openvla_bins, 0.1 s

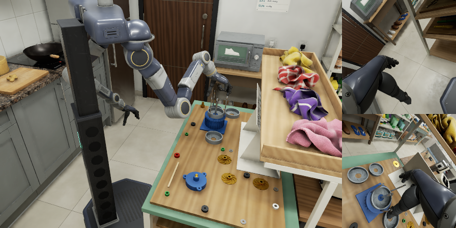R 259 -111 1366, 1 87 50, 98 -10 17, 96, tips 15 -13 123, 22 106 124, 5 97 125, -10 40 66, -21 39 60. L -270 45 1704, -2 85 53, -71 36 -60, 96, tips 15 12 123, 21 -106 124, 4 -106 125, -13 -107 122, -28 -104 102. Base. Camera 1655, 2 -85 -53

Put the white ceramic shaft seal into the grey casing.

128 128 128 128 128 128 196 128 128 128 127 128 128 128 119 113 128 128 128 128 128 128 128 128 128 128 128 128 255 128 128 128 128 128 128 128 128 128 128 128 128 128 128 128 128 128 128
